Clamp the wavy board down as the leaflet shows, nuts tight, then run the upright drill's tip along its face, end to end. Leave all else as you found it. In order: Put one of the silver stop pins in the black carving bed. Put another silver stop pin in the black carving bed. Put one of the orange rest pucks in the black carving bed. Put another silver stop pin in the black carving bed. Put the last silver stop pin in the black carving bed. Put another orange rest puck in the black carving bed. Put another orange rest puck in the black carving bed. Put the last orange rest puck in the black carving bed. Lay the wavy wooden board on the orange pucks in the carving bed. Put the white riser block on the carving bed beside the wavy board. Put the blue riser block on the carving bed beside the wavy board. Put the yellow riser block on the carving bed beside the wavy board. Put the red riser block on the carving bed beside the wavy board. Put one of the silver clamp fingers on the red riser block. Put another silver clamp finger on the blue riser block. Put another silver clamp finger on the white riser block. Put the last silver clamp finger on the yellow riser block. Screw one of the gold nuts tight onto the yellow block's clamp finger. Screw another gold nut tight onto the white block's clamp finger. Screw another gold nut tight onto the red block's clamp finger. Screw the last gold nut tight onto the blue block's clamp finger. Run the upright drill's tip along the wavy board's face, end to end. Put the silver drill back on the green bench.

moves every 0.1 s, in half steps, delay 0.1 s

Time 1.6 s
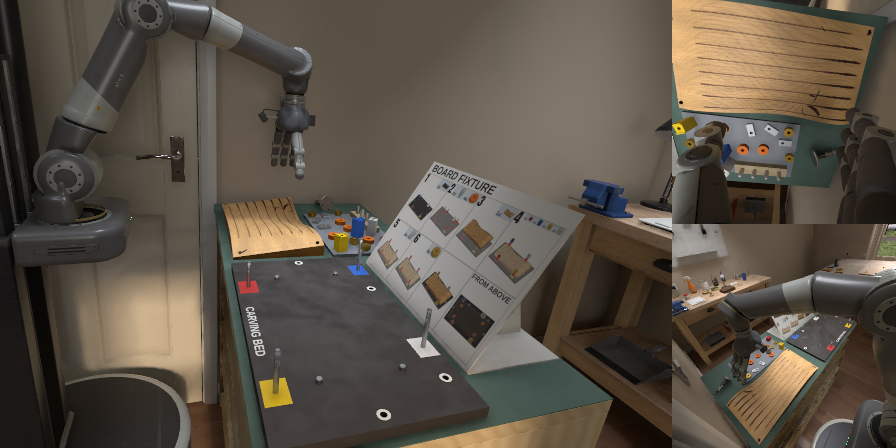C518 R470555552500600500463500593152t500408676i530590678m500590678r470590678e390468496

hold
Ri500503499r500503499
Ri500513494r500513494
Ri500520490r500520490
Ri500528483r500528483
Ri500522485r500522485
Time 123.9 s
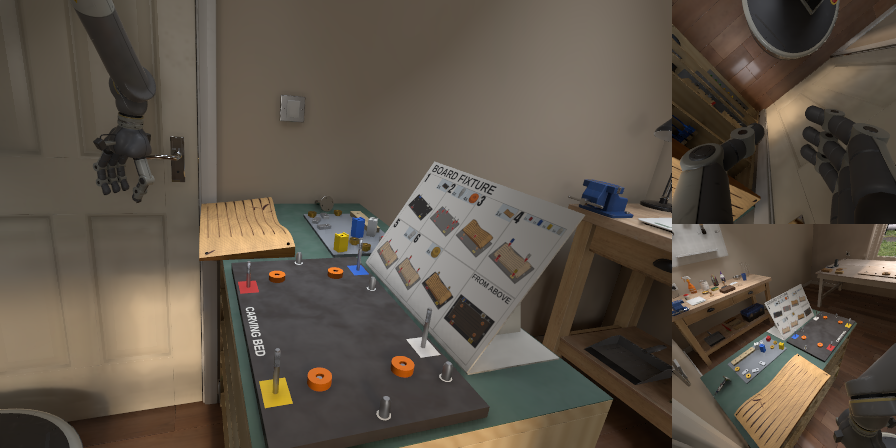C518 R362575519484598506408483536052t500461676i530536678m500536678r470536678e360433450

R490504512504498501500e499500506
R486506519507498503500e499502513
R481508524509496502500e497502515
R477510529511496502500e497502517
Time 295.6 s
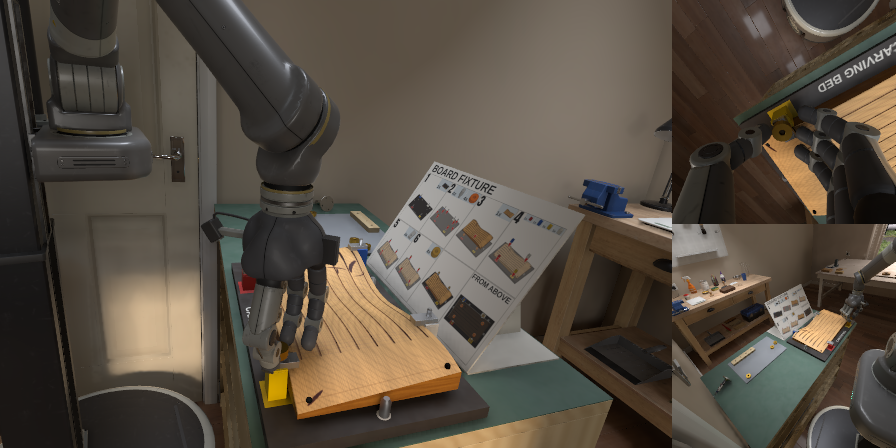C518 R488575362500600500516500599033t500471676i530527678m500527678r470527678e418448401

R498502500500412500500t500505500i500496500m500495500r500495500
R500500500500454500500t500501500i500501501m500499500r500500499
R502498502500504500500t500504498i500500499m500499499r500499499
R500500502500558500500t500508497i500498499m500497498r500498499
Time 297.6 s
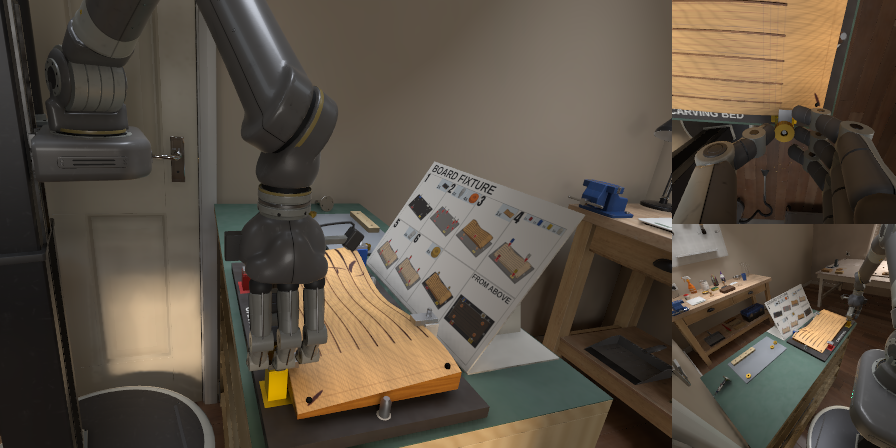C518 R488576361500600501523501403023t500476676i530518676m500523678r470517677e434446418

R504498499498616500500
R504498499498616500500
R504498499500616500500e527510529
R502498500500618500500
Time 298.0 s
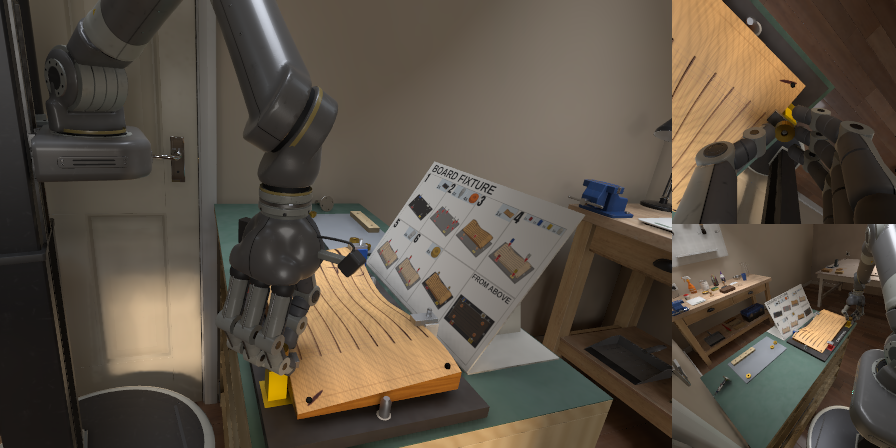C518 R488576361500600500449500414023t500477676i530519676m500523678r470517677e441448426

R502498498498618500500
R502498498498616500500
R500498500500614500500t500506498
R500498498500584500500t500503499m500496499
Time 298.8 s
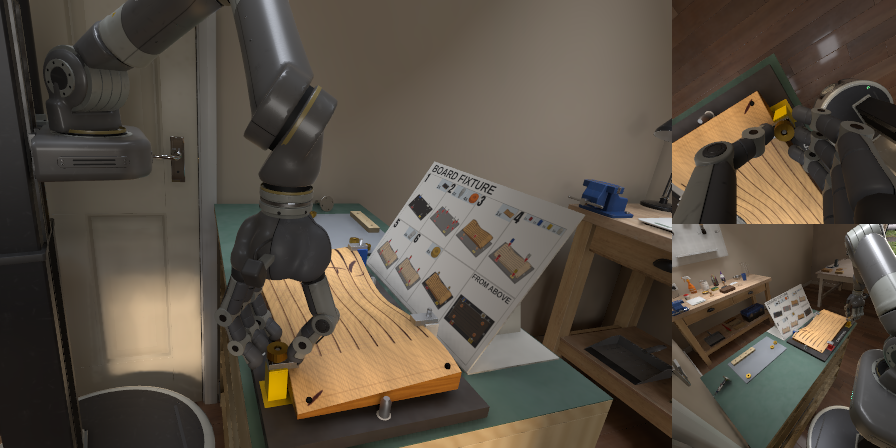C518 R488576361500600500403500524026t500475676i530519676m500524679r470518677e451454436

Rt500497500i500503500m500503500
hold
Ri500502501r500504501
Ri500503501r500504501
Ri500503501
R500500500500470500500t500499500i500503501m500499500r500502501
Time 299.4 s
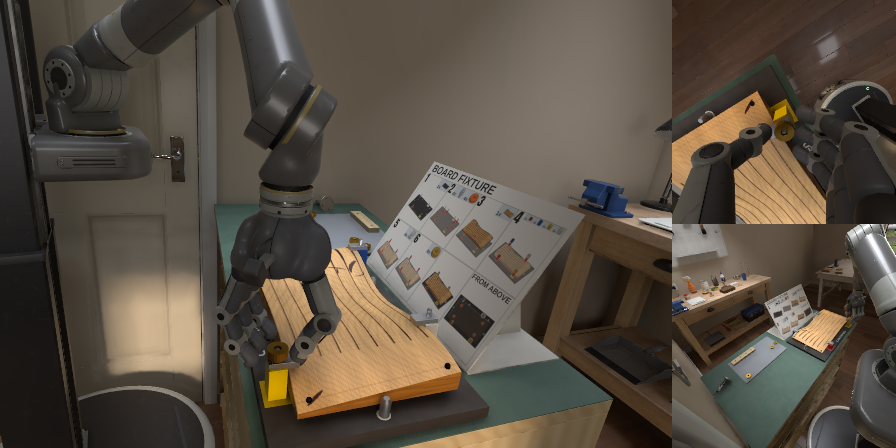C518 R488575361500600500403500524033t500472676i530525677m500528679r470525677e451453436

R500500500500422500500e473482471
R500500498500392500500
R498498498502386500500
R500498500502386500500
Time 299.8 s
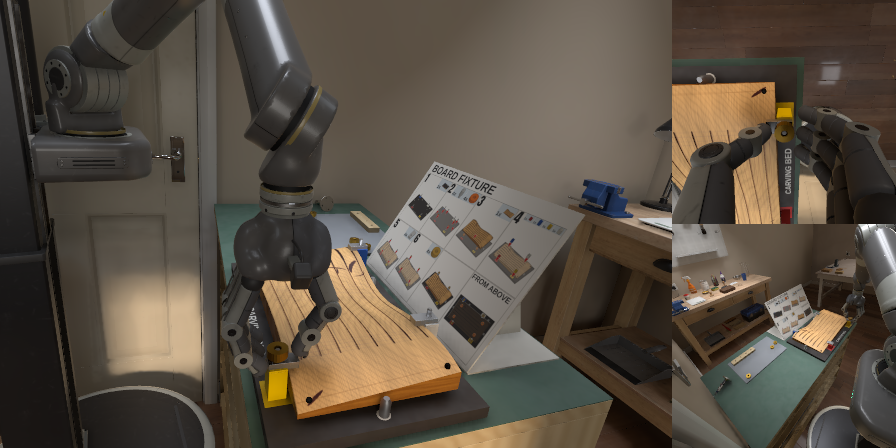C518 R488576361500600500407500464033t500471676i530527678m500527679r470527678e446451432

R502498500500384498500
R500500500500384500500
R500500500500386500500
R502500500500386500500
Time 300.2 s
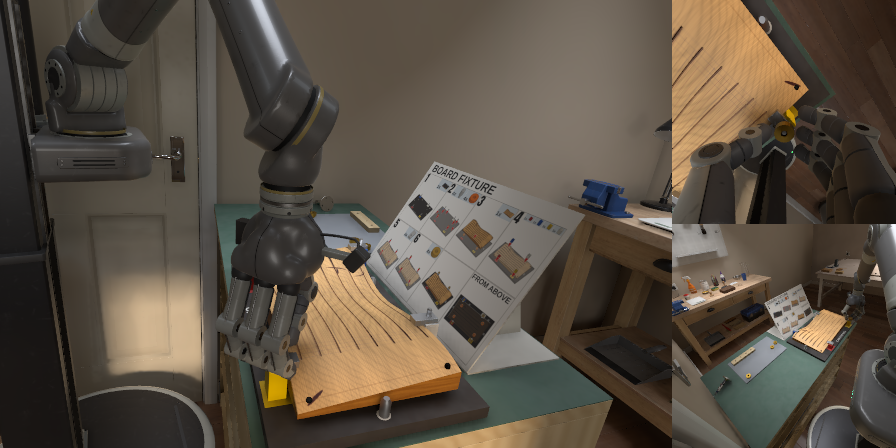C518 R488575361500600500469500405033t500471676i530527678m500527679r470527678e440448425

R500500500500386500500
R500500500500386500500e468494464
R500500500500386500500
R500498500502386500500
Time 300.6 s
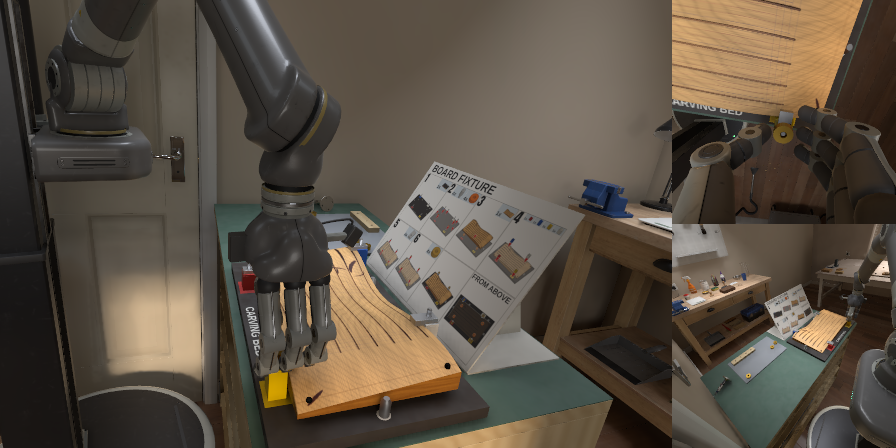C518 R488576361500600500544500410033t500471676i530527678m500527679r470527678e434446417

R500498502502386500500
R500500502500386500500
R498500502500388500500
R500500500500390500500
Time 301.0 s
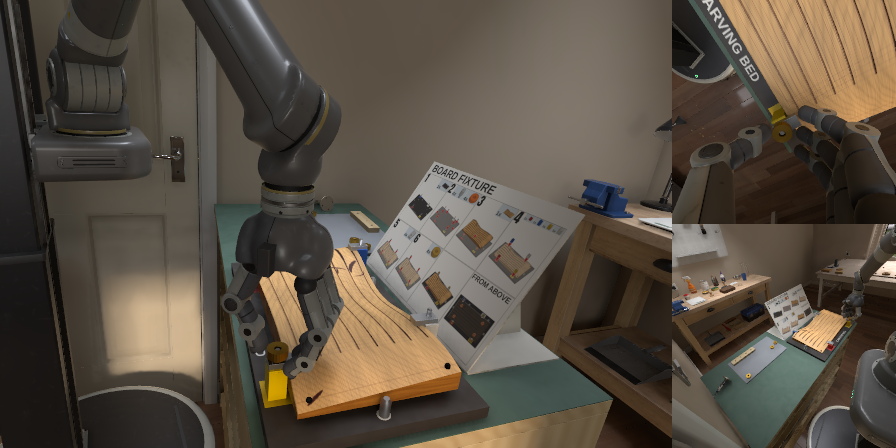C518 R488575361500600500599500487033t500471676i530527678m500527679r470527678e428446411

R500500500500392500500
R498500502500392500500
R498502502500390500500
R498502500500392500500e473512471
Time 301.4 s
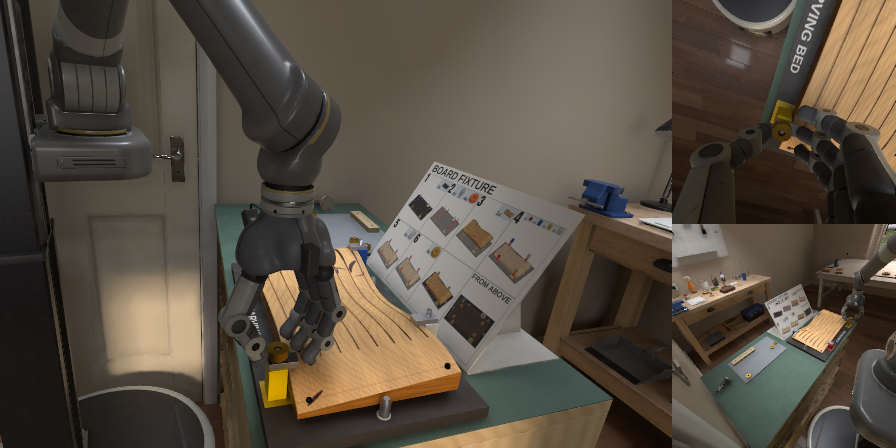C518 R488575362500600500582500557033t500471676i530527678m500527679r470527678e422447406

R500502500500394500500
R500500500500396500500t500506500i500495500m500494500r500495500
R498500500500396500500
R498502500500400500500t500506500i500495500m500494500r500495500
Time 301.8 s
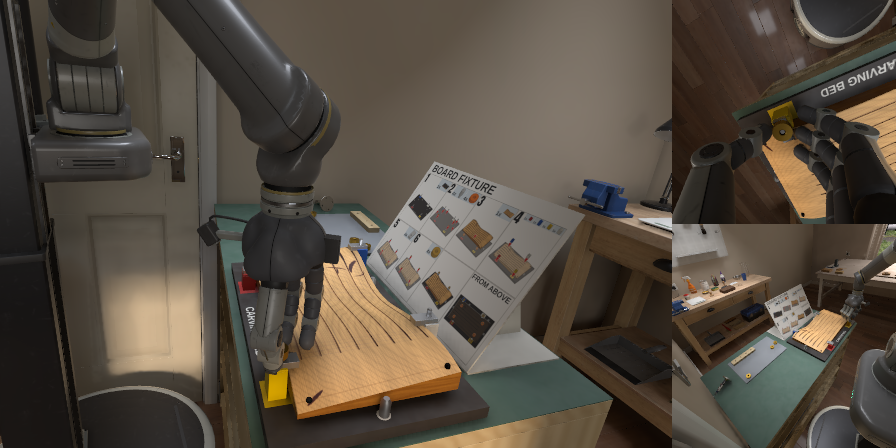C518 R488576362500600500504500600028t500473676i530525678m500524679r470525678e417449400

R500502500500436500500t500502499i500501500m500499499r500499500
R500500502500478500500t500505497i500499499m500497498r500499499
R500500502t500509497i500497499m500495498r500497499
Rt500512496i500495498m500493498r500495498
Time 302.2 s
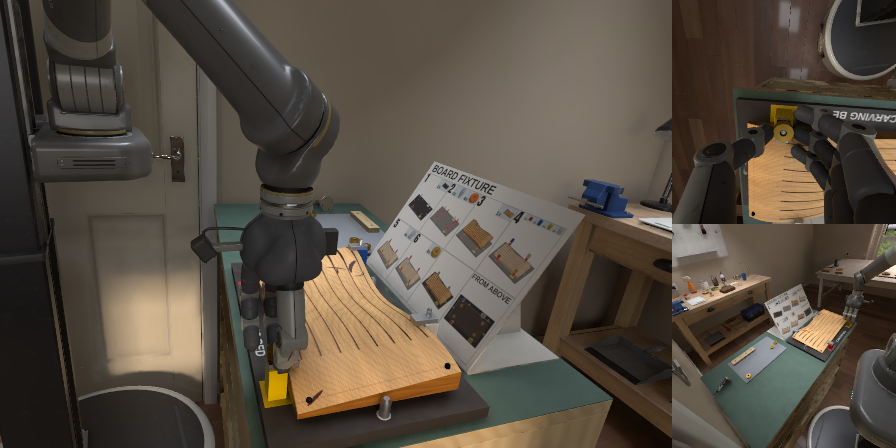C518 R488576362500600500466500594024t500475676i530522678m500522678r470521678e415451397

R500498500500506500500t500513496i500495499m500493498
R500498502500540500500t500517493i500494498m500489497r500494498
R499498504500582500500t500516494i500496499
R501498504500602500500i500496499m500488496r500496499
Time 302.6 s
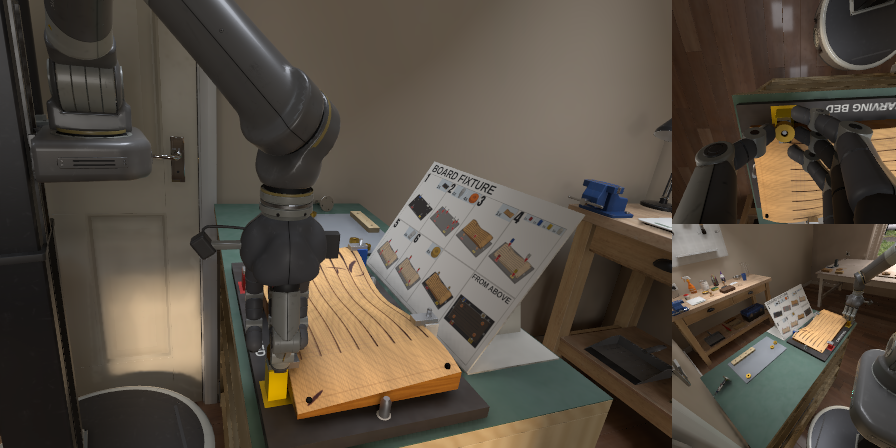C518 R488576361500600500486500599022t500477675i530516676m500523678r470516676e416450398

R501498504500606500500t500514495i500499500r500498500e516490519
R501498506500608500500t500513495r500500501
R501498506500610500500t500512496i500501501m500489497
R503498505500610500500t500510496m500490497r500502500
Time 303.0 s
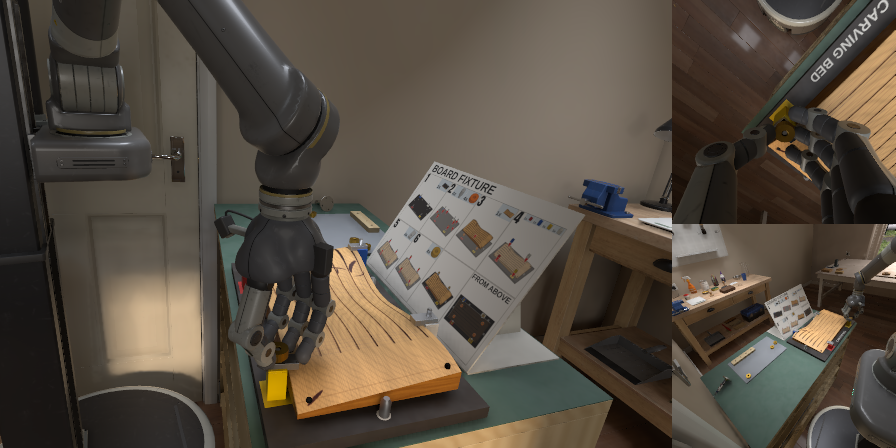C518 R488576361500600500562500579022t500478675i530514675m500523678r470514676e420448402

R505498503500612500500t500510497i500502501m500491498
R507498496500614500500t500509497r500502500
R505498497498612500500i500502500m500492498
R506498499498612500500t500509497
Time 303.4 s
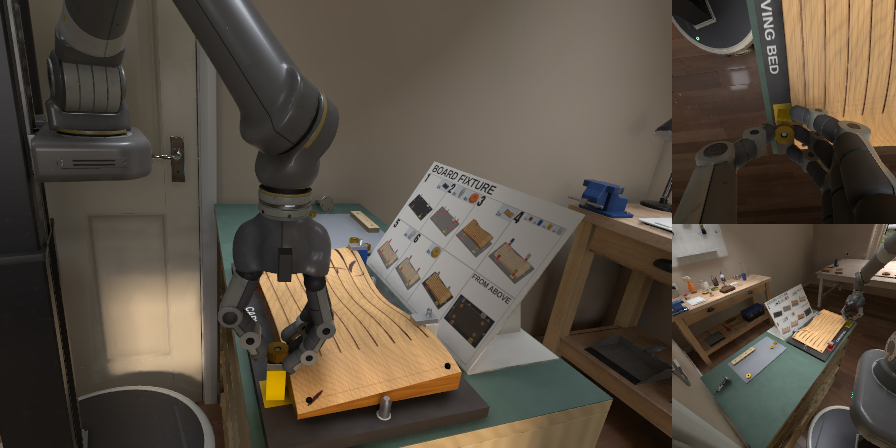C518 R488576361500600501600500506022t500477676i530516676m500522678r470515676e425447408

R504498499498614500500
R504498497500616500500e524498526
R502498498500618500500
R502500498500618500500
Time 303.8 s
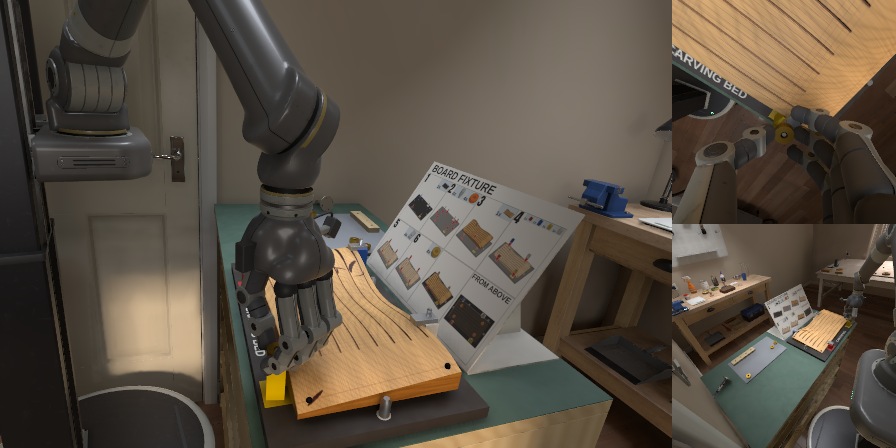C518 R488576362500600501577500436022t500477676i530517676m500522678r470516676e431446414

R502498498498616500500t500510497i500499500m500491497
R500498498498614500500
R500498498500616500500
R498498498500616500500e524508528
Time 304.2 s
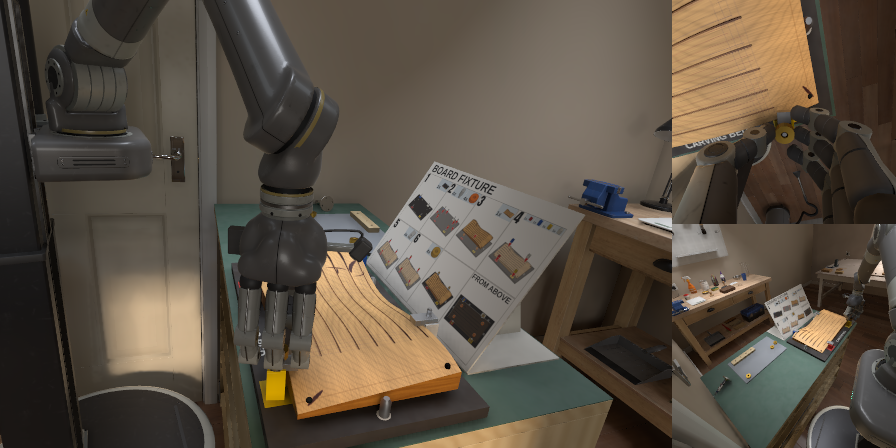C518 R488576361500600500488500401022t500477676i530517676m500523678r470516676e437447421

R498498500500614500500
R498498500500614500500t500508497i500501500
R498498500500616500500t500507498r500501501
R498498500500616500500
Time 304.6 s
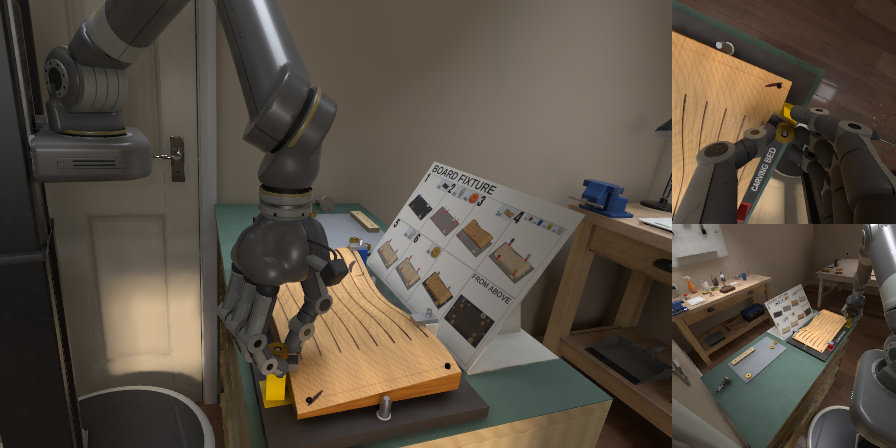C518 R488576361501600500415501447022t500477676i530517676m500523678r470516676e443449428

R498498500500614502500
R500500500500600502500t500505498m500494498
R500500500500556500500t500501500m500499500
R498500500500518500500t500499500i500501500m500501500r500501500
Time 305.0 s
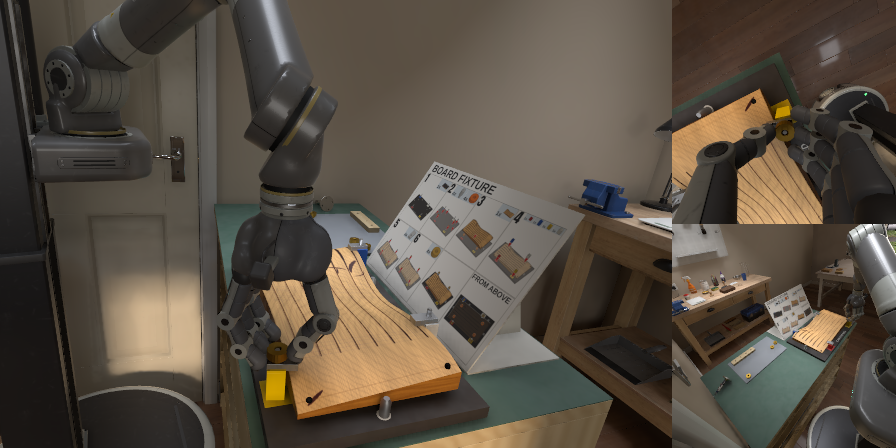C518 R488576362500600500402500521023t500477676i530517676m500524678r470517677e450453435

Rt500497500i500503500m500502500r500502500
Rt500497500i500504500m500504500r500504500
Rt500496500i500505501m500505500r500506500
Rt500496500i500506501m500502500r500507501
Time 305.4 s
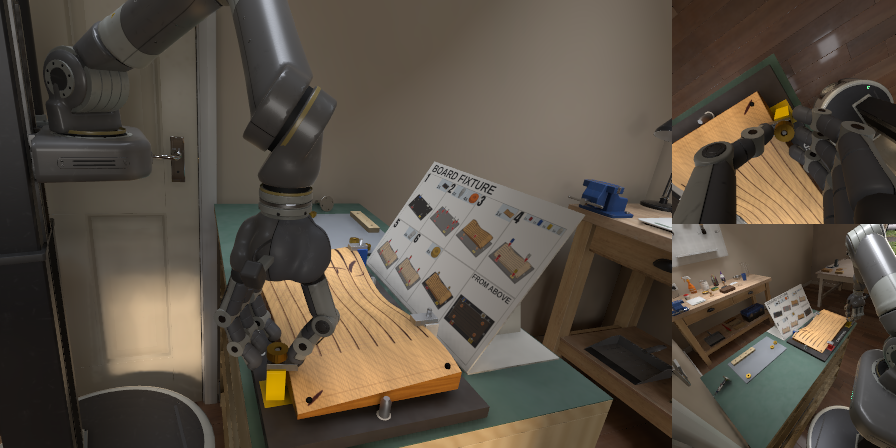C518 R488576361500600500403500525028t500474676i530519676m500526679r470519677e451454436

Ri500505501
Ri500504501r500504501
hold
Rt500500499
hold
Ri500501500
hold
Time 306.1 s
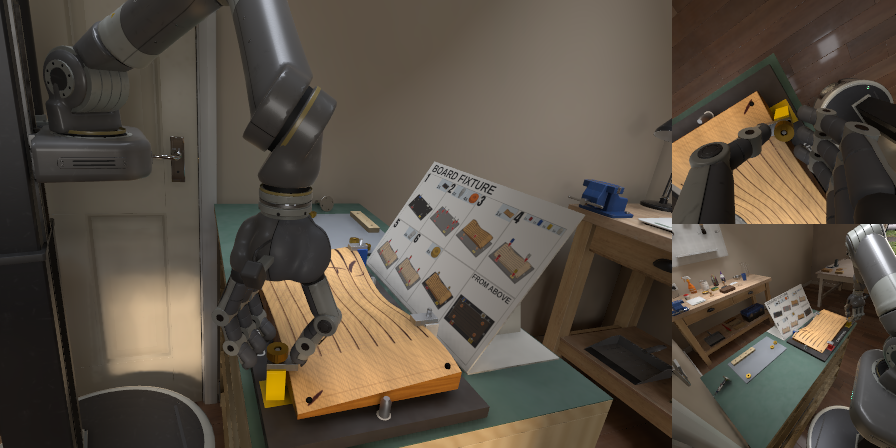C518 R488576361500600500403500524034t500471676i530526678m500528679r470526678e451454436

R500498500500486500500
R500498500500442500500e481484479
R500500498500404500500
R500500498500390498500
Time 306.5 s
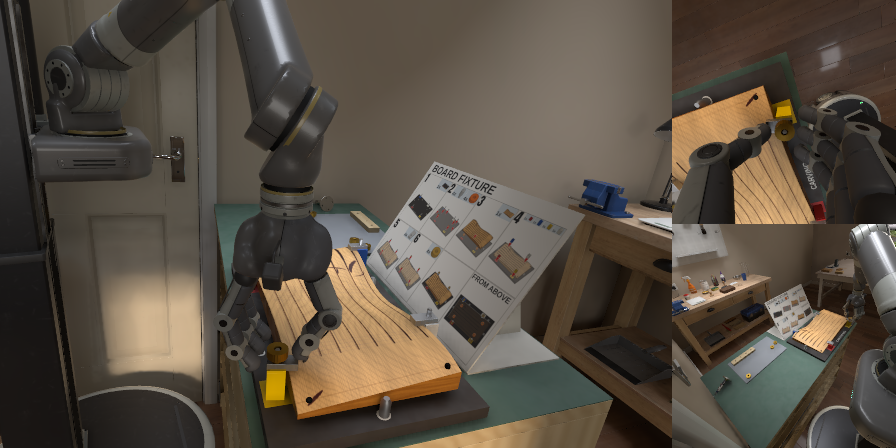C518 R488576361500600500400500495034t500471676i530527678m500528679r470526678e449452434

R500500500500388498500
R496498499500388500500
R493498497500390500500
R491500496500390500500
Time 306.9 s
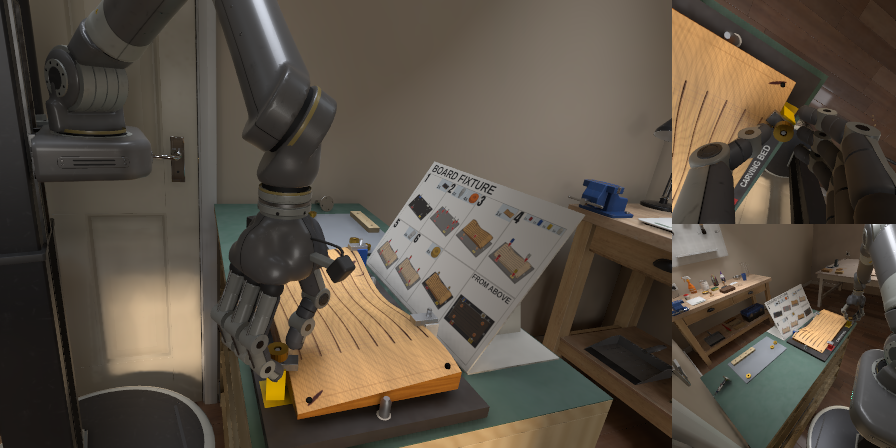C518 R487576361500600500438500421034t500471676i530527678m500528679r470526678e442448427

R491500498500388500500e462486463
R491498498500390500500
R493500495500404500500t500504500i500496500m500494499r500495500
R498504498502446500500
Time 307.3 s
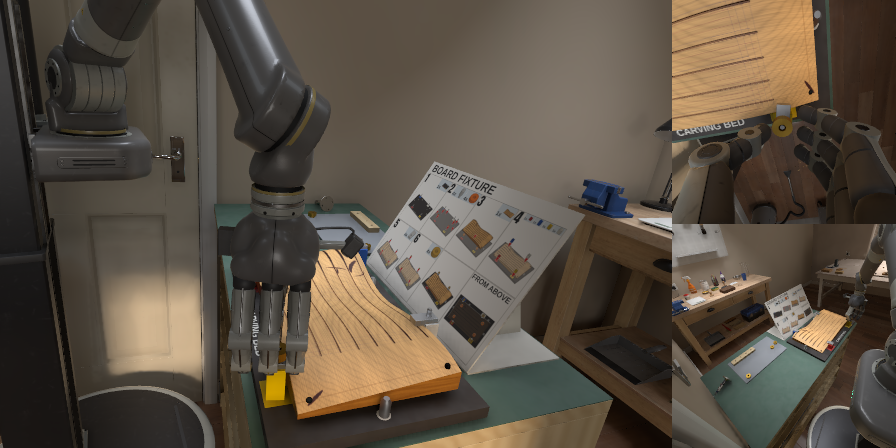C518 R486576360500600500517500402034t500470676i530527678m500528679r470526678e435446419

R500506502502484500500t500504500i500496500m500494499r500495500
Rt500504500i500496500m500495500r500495500
Rt500504500i500496500m500496500r500495500
Rt500504500i500496500m500496500r500495500
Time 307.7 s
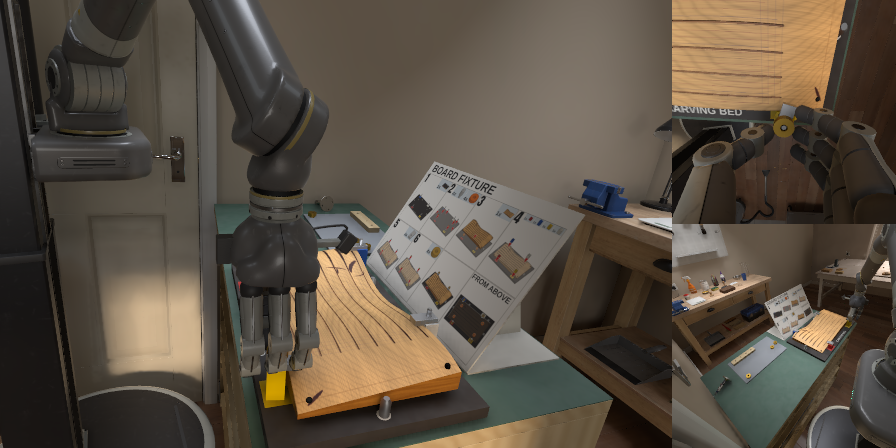C518 R485577360500600500533500405023t500475675i530523678m500521678r470521678e433446417

Rt500499500i500496500m500501500r500495500
Ri500496500m500501500r500495500
Ri500496500r500495500
Ri500501500r500495500
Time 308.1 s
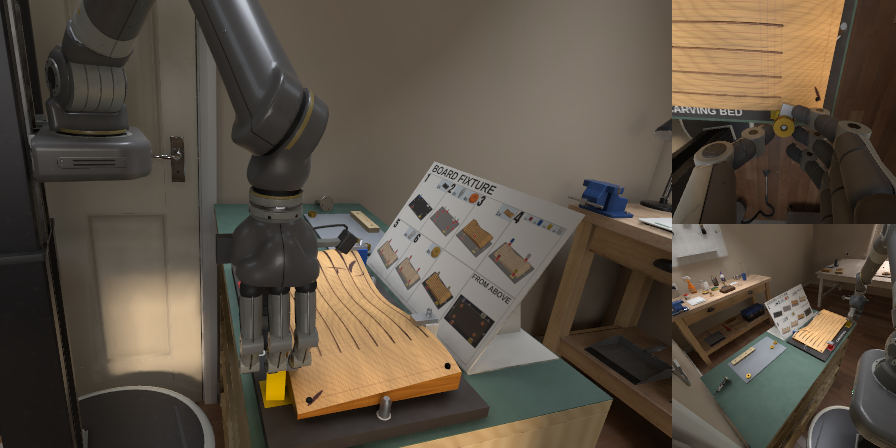C518 R485577360500600500532500405023t500475676i530518678m500521678r470514678e433446417

Ri500501500r500495500
Rr500495500
R500500500500504500500t500507498i500495499m500496499r500497499
R498500502500518500500t500500501i500499500m500499500r500499500
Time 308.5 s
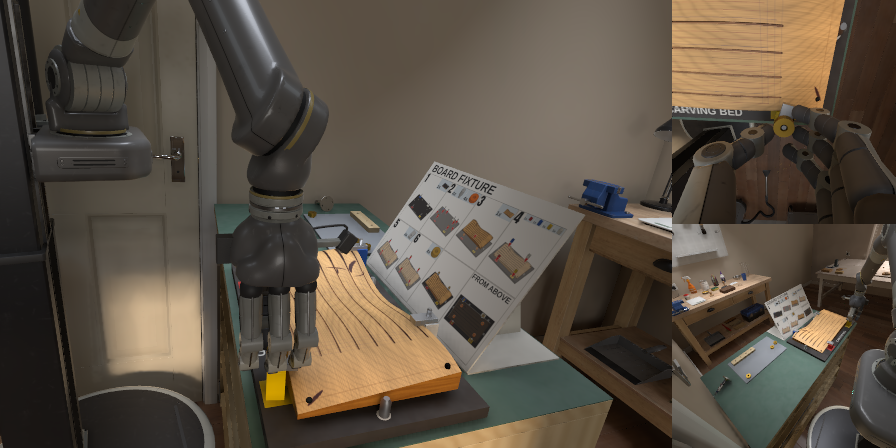C518 R485577360500600500532500405023t500475676i530519678m500521678r470509678e433446417

R499500504500530500500t500501501i500495500m500495500r500498500
R499498504500536500500t500507498i500496499m500495499r500496499
R499500504500538500500t500518492i500491496m500489496r500490495
R499500504500536500500t500527487i500487494m500485494r500486493
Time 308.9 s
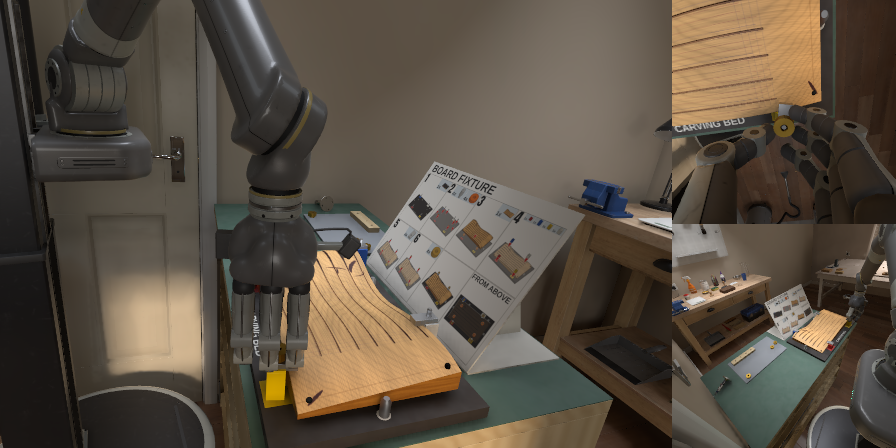C518 R485576361500600500513500401020t500477676i530515678m500520679r470507678e434446419

R501498504500536500500i500489495m500485493
R502498502500536500500t500524489i500487495m500483493r500492497
R502498502500536500500m500482493r500497499
R502496502500536500500t500522490m500481493
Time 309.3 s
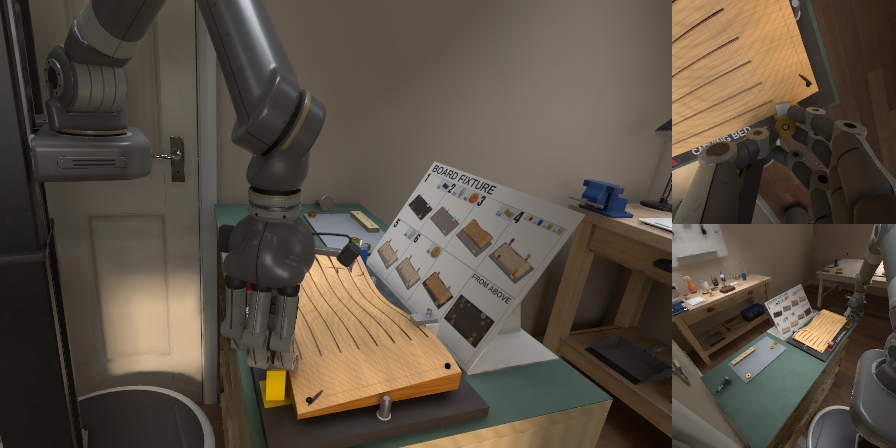C518 R485577362500600500482500402014t500482674i530512677m500520678r470493671e437446422

R502496502500538500500
R502498502500538500500
R502498502500538500500
R502498500500538500500
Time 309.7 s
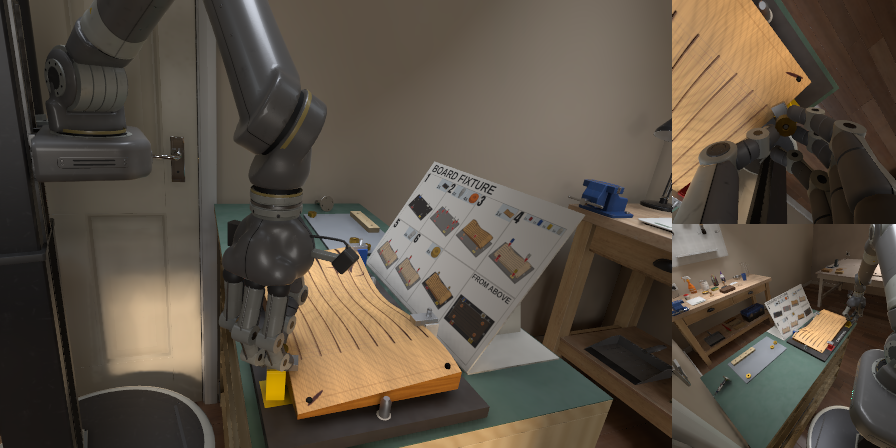C518 R485577363500600500456500410014t500482674i530512677m500520678r470492671e439446425

R502498500500538500500
R502498502500538500500
R502498502500538500500
R502498500500538500500
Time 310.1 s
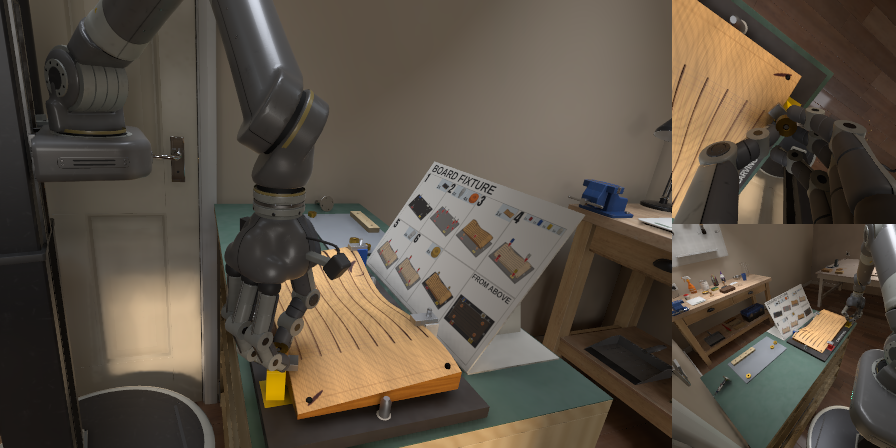C518 R486577364500600500433500426015t500482674i530512677m500520678r470492671e441447428

R500498500500534500500t500514494i500492497m500487496
R498496500500520500500t500503499i500499500m500497499
Rt500499500i500502500m500501500r500501500
Rt500498500i500504500m500502500r500503500
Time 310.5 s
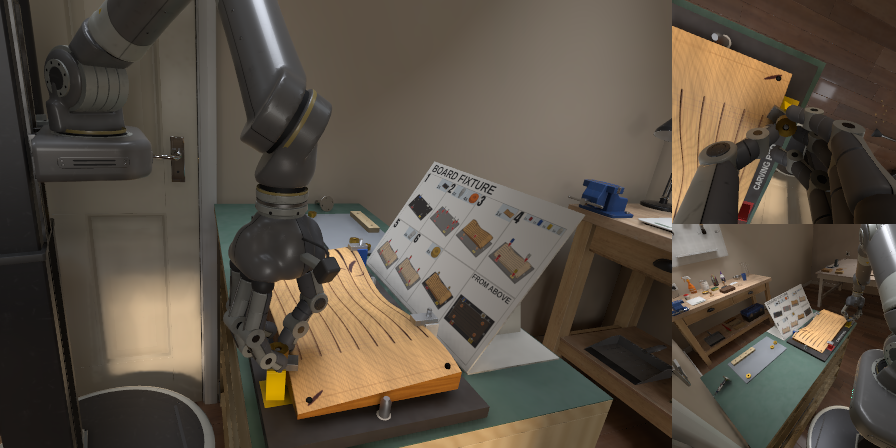C518 R487577364500600500420500440017t500481674i530511677m500521679r470492671e443448430

Rt500497500i500505500m500503500r500504501
Rt500495500i500508501m500505500r500509502
Rt500488501i500514501m500507500r500523505
Rt500486501i500513501m500503500r500522505
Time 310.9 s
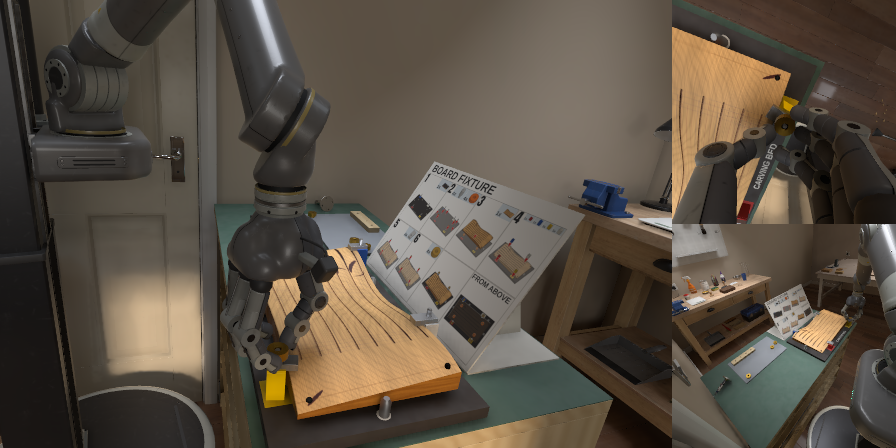C518 R486576364500600500420500440025t500477675i530518677m500525679r470499672e443448430

Rt500493501i500508500m500501499r500522504
Rt500500501i500502500r500515502
Rt500503500r500510501
hold
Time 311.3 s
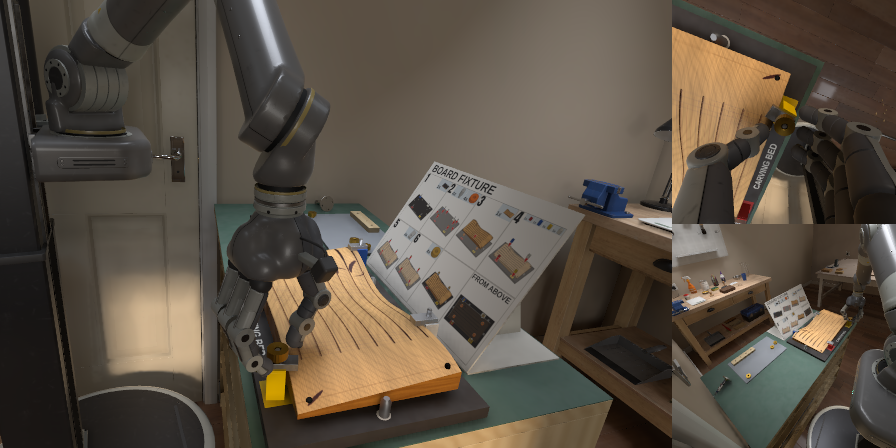C518 R486576364500600500420500440035t500468676i530528678m500527678r470524677e443447430

hold
hold
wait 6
R497498496500454500500e483494477
R494498493500406500500
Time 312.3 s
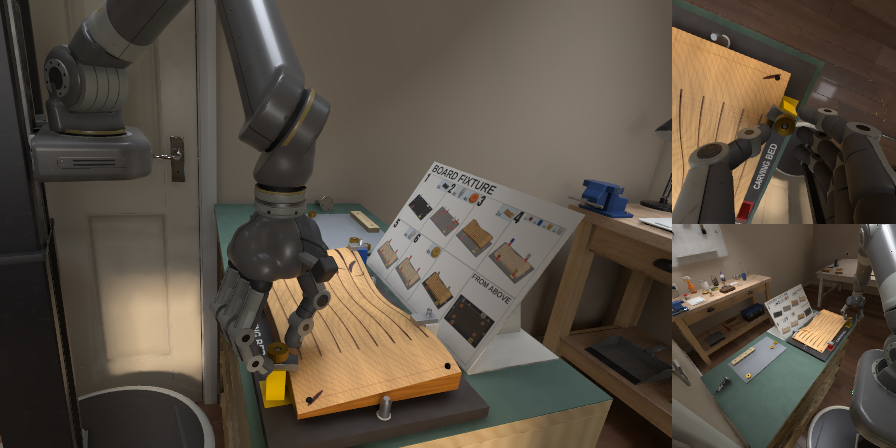C518 R486576364500600500420500440034t500470676i530527678m500527678r470527678e443447430

R493496487500392500500
R496498489500392500500
R502498489500390500500
R502498489500398500500t500504500i500497500m500496500r500497500
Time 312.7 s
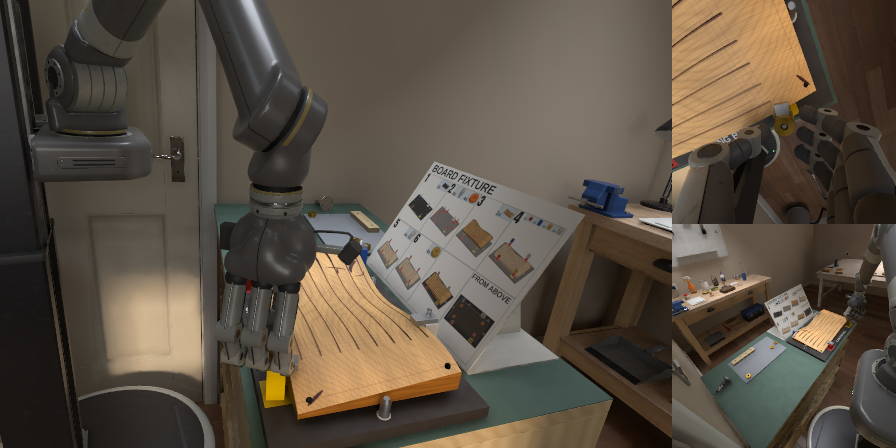C518 R485576361500600500494500400034t500470676i530527678m500527678r470527678e437445422

R501502494502438500500i500496500r500496500
R500504500t500504500i500496500m500496500
R500504502500498500500t500504500i500496500m500496500r500496500
Rt500504500i500496500m500496500r500496500
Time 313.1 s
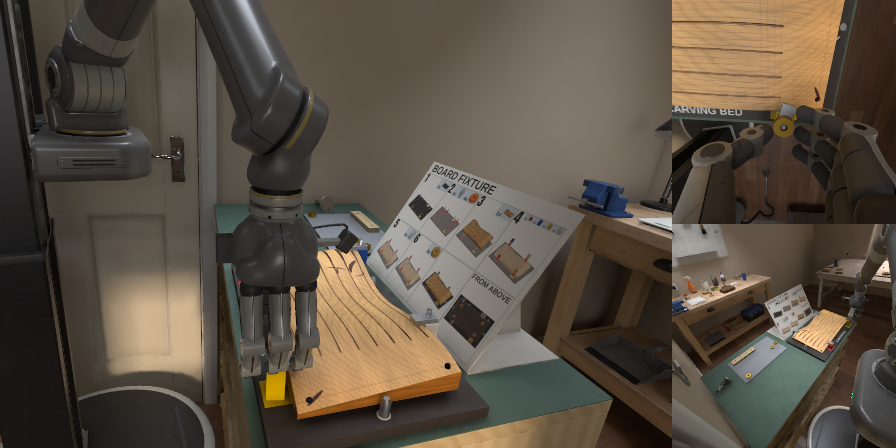C518 R486576360500600500532500405026t500474676i530524678m500524678r470523678e433446417

Rt500504500i500496500m500496500r500496500
Rt500504500i500496500m500496500r500496500
Rt500499500i500496500m500501500r500496500
Ri500496500m500501500r500496500
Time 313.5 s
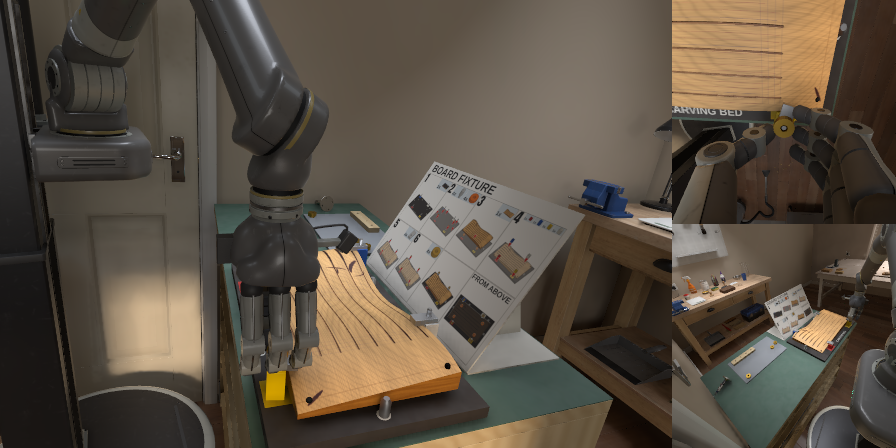C518 R486577360500600500532500405021t500477676i530519678m500521678r470519678e433446418

Ri500501500r500496500
Ri500501500r500496501
R498500500r500496501
R498500500500502500500r500495500
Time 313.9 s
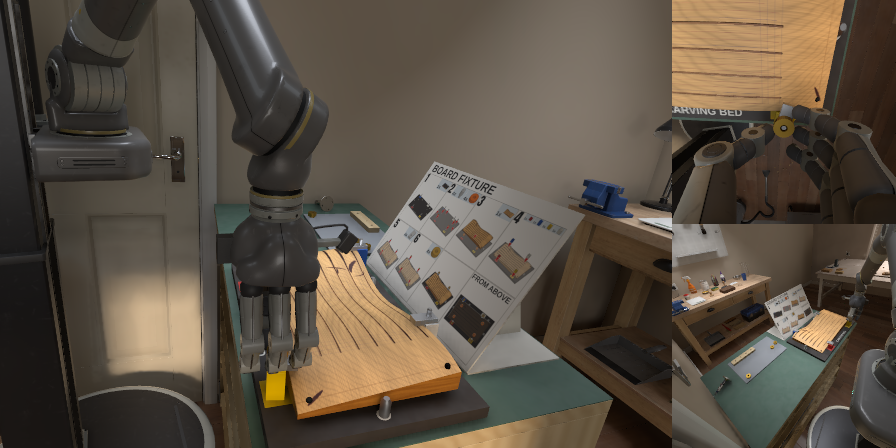C518 R486577360500600500532500405023t500475676i530519678m500522678r470514678e433446418

R498500500500516500500r500494500
R500500502500530500500r500497500
R501500504500536500500t500511496i500494498m500494498r500495497
R499500506500536500500t500522492i500489496m500488496r500491495
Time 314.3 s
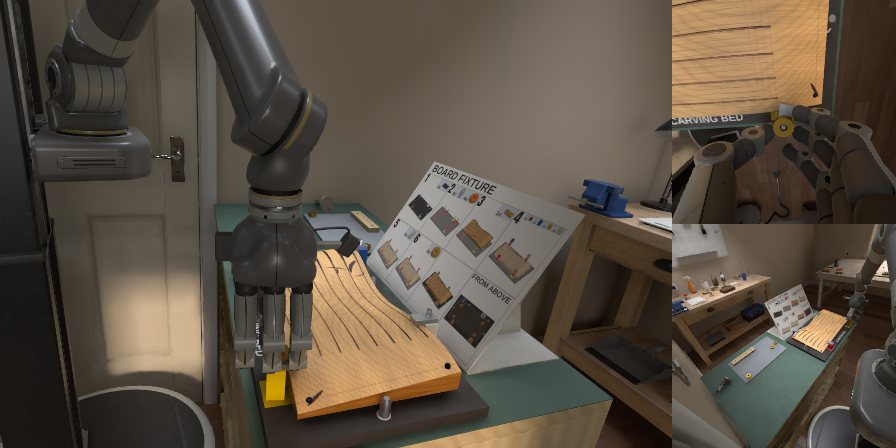C518 R485577360500600500517500401023t500475676i530519678m500522678r470509678e434446419

R499500506500536500500t500529487i500485494m500484494r500487493
R500498502500536500500t500525489i500489496
R502498502500536500500i500488496m500482494r500493498
R504496499500536500500i500487496r500497500e506500507
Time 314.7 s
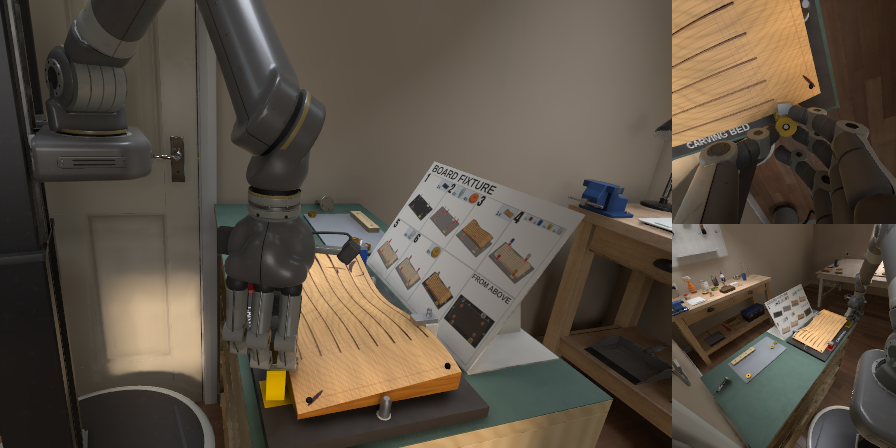C518 R485577362500600500493500400014t500482674i530514676m500520677r470498672e436446421

R504496499500536500500
R504496499500538500500i500487495
R504498499500538500500
R504498499500536500500
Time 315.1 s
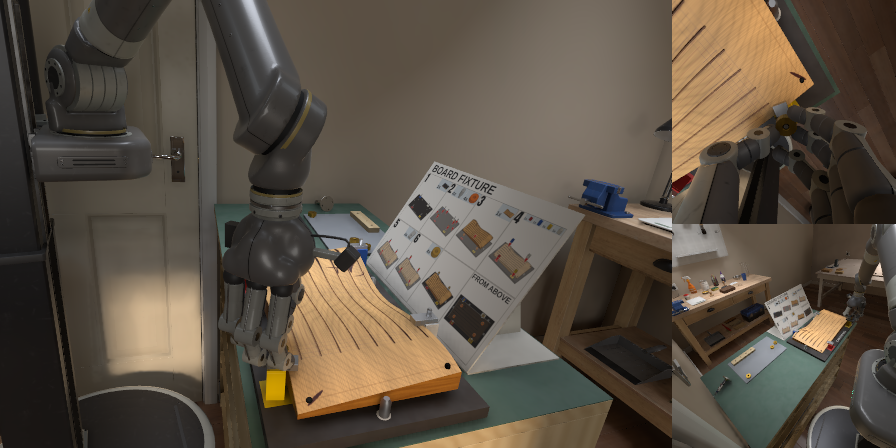C518 R485577363500600500463500407013t500483674i530512677m500520678r470495672e438446424

R502498500500538500500
R502498500500538500500
R502498502500538500500i500491496m500481493
R502498500500540500500
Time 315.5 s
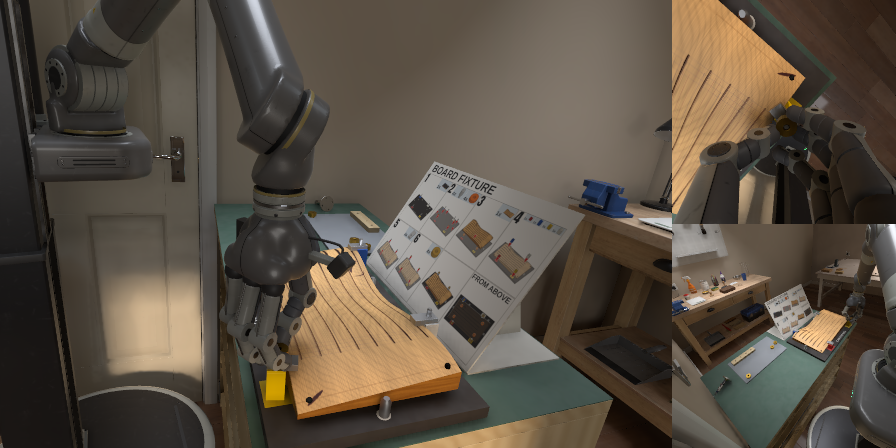C518 R486577363500600500440500420014t500483674i530511676m500521678r470495672e441447426

R502498500500540500500
R500498500500536500500t500516493i500493497m500484494
R500498500500524500500t500506498i500498499m500494498
R496496499t500499500i500501500m500499500r500501500
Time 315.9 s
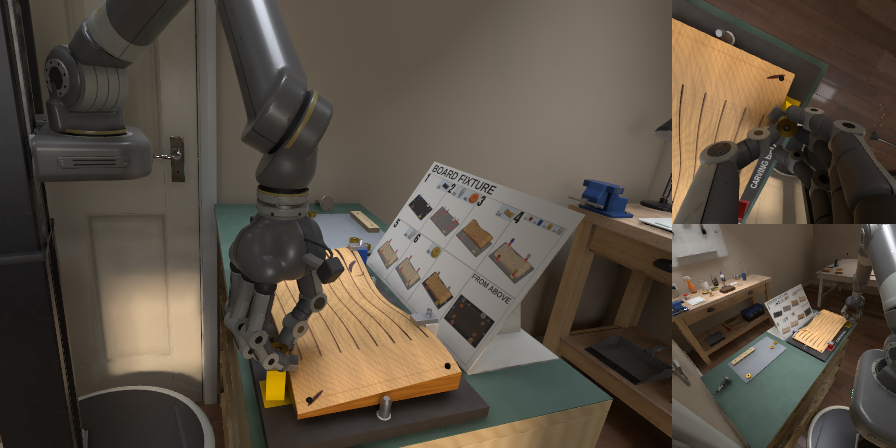C518 R487577364500600500422500438016t500483674i530510676m500523679r470495672e443448429

Rt500498500i500503500m500500499r500502500
Rt500498499i500505500m500502499r500504500
Rt500497499i500506500m500503499r500505500
Rt500490500i500516501m500508500r500523504
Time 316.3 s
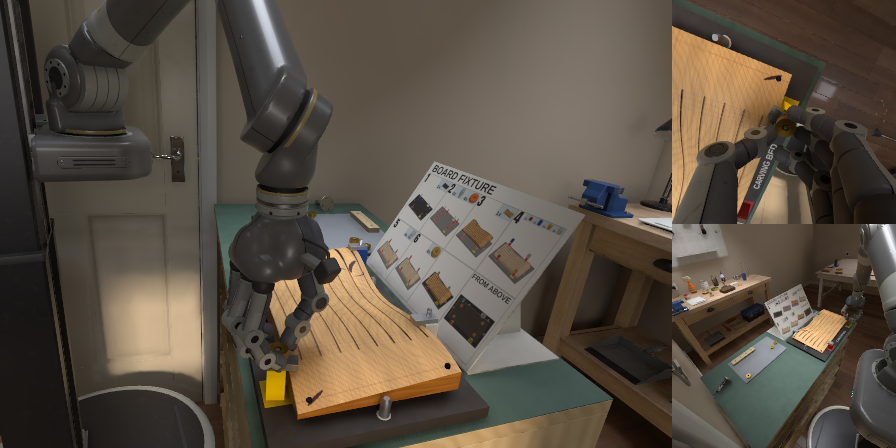C518 R487576363500600500420500440022t500479675i530513676m500524678r470497672e443448430

Rt500487501i500517502m500505500r500526505
Rt500490501i500511502m500501500r500523505
Rt500498501i500503501r500513503
hold
